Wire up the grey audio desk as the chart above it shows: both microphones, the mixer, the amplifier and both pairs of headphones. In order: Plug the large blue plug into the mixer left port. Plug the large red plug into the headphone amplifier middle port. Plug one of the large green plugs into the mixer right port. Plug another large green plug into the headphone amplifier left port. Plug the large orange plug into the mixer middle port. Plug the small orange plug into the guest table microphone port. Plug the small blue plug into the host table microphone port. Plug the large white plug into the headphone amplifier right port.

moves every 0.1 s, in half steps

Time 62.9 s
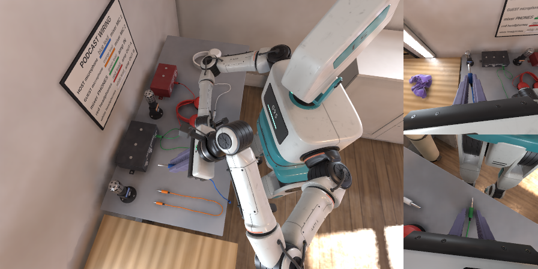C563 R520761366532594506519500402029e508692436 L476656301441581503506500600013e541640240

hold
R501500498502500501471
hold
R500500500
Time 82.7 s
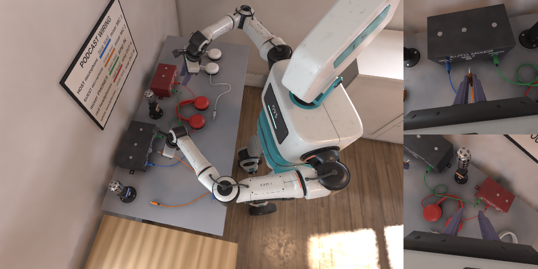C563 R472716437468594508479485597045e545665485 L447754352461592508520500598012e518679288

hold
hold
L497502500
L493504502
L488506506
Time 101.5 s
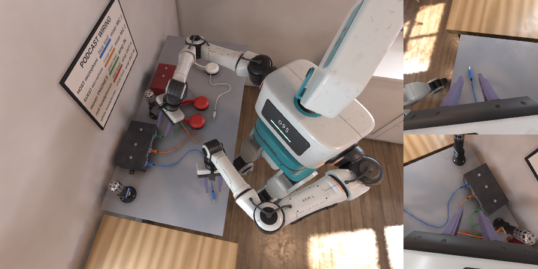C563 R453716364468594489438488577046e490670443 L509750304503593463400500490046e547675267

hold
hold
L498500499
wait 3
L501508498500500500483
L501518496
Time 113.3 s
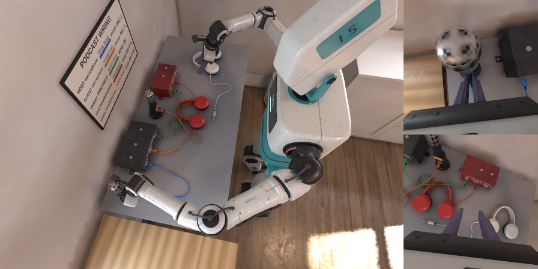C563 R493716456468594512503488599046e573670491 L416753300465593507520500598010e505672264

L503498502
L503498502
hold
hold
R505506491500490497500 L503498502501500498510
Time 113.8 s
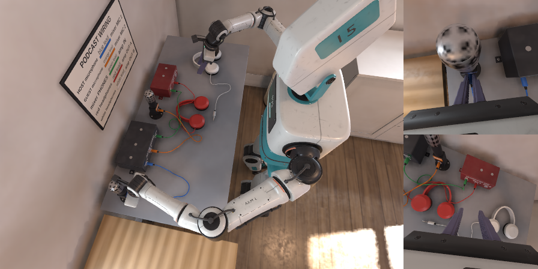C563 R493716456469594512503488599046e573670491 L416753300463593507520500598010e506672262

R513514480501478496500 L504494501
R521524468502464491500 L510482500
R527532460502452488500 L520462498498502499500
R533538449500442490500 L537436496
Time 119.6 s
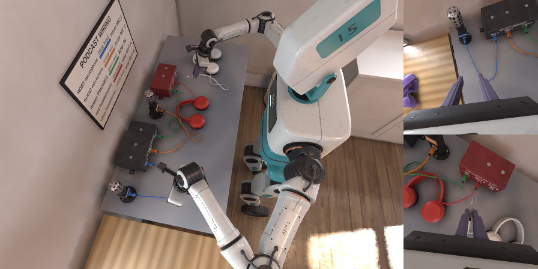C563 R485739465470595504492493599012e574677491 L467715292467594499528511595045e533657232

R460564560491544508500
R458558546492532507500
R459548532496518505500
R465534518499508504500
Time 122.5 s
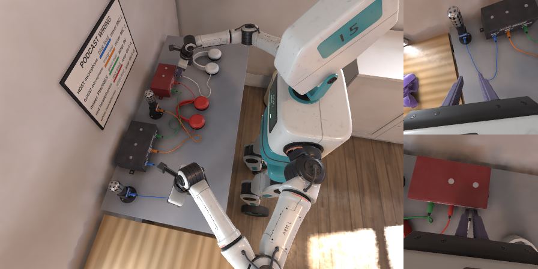C563 R460755480468594507519500598012e556685480 L467715292467594499528511595045e533657232

R504502498
R504502498500500503500 L499500502
hold
hold
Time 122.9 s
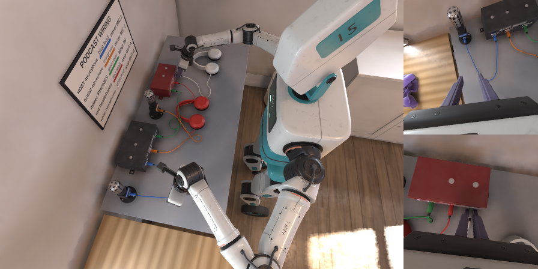C563 R460756480465594507519500598012e558685481 L467715292467594499528511595045e533657232

hold
R504502498500500497510
hold
hold
hold
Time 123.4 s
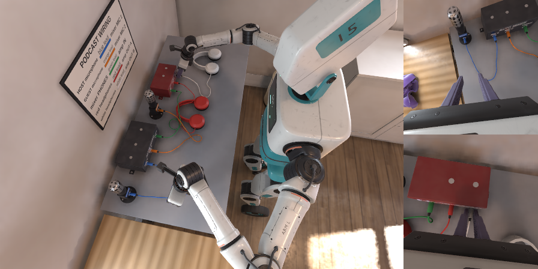C563 R460756480466594507520499598022e557685481 L467715292467594499528511595045e533656232

hold
hold
R506490499
R512470497
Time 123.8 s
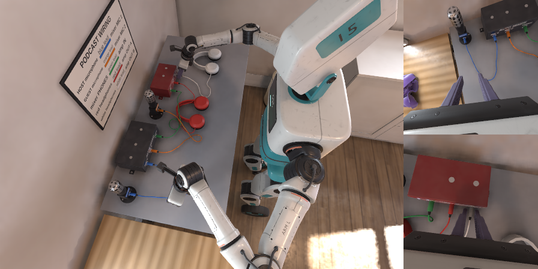C563 R461755480467594507519499598022e558685482 L467715293467594499528511595045e533656232

R527448496
R546430491501500498500
R567418487504500498540
R582416484505502497540
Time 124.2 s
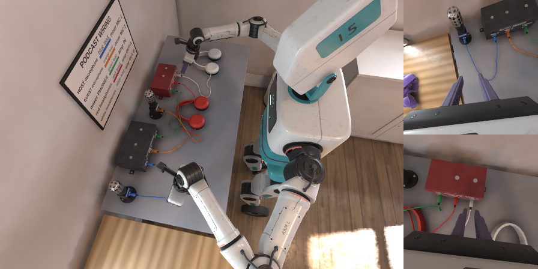C563 R471740478466594509520498598022e567679488 L467715293467594499528511595045e533656232

R591418483507502495540
R596420482508500493540
R592422481505502494521
R582432484505502494500
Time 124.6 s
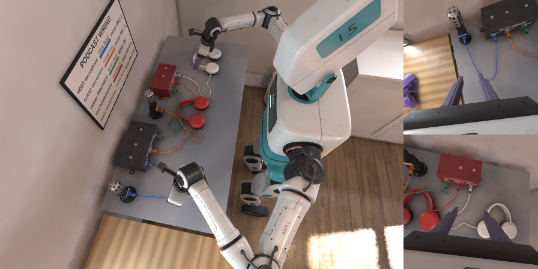C563 R491722474469594515521492597077e580670493 L467715292467594499528511595045e533656232

R566446488
R546464491502500497500
R527480496
R510492497500500497500
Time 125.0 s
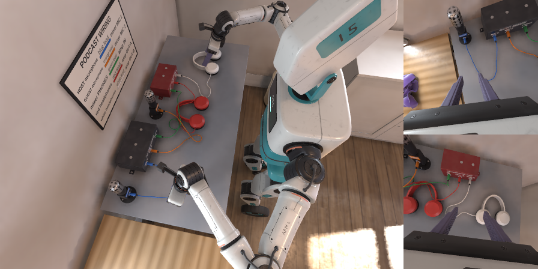C563 R502713472470594517521489597077e587666494 L467715292467594499528511595045e533656232

hold
hold
hold
hold
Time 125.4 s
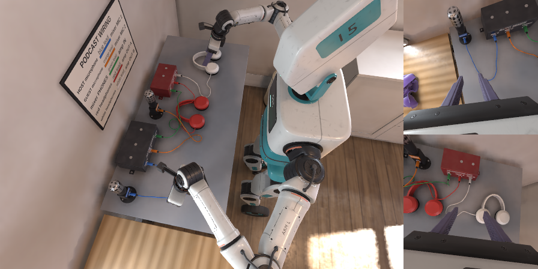C563 R502713471471594517521489597077e586666494 L467715292467594499528511595045e533656232

hold
hold
hold
hold
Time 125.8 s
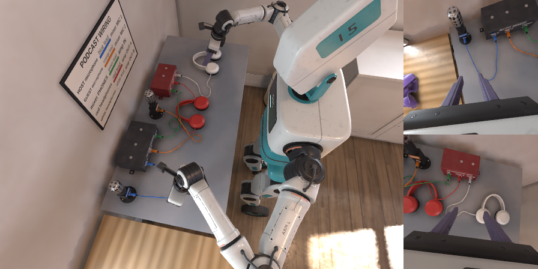C563 R502713471471594517521489597077e586666494 L467715293467594499528511595045e533656232

hold
hold
hold
hold
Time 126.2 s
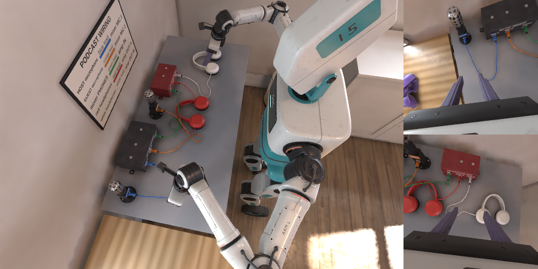C563 R502713471471594517521489597077e586666494 L467715293467594499528511595045e533656232

done
